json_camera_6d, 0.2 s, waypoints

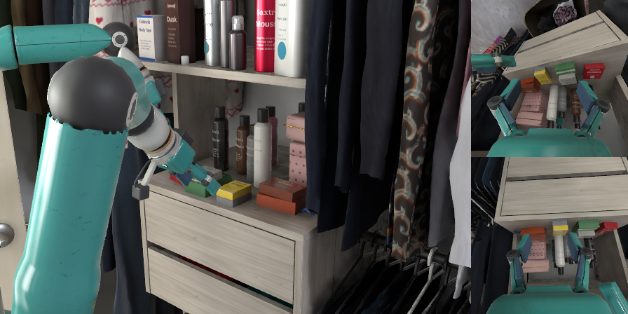R -73 53 996, 43 54 72, -77 -20 61, 66. L -157 -38 1083, 37 87 33, -42 -16 89, 96. Camera 453, -1 -95 -31
{"right": {"position": [-0.073, 0.053, 0.996], "rotation": [-0.472, 0.817, -0.329, -0.767, -0.197, 0.610], "gripper": 0.066}, "left": {"position": [-0.157, -0.038, 1.083], "rotation": [-0.831, 0.465, -0.306, -0.419, -0.161, 0.893], "gripper": 0.096}}

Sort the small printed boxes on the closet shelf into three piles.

{"right": {"position": [-0.087, 0.055, 0.966], "rotation": [-0.476, 0.813, -0.336, -0.766, -0.196, 0.612], "gripper": 0.066}, "left": {"position": [-0.110, -0.019, 1.089], "rotation": [-0.834, 0.528, -0.159, -0.293, -0.180, 0.939], "gripper": 0.096}}
